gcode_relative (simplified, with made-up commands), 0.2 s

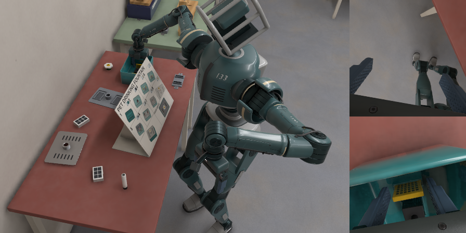R 76 -690 39, 0 1 -100, -70 72 1, 59. L 393 341 341, 0 0 -100, 0 -100 0, 110. Base. Camera 885 821 1268, -42 -58 -70, -83 56 3

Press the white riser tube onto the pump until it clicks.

T1 G91 G1 X0.1 Y0.0 Z7.5
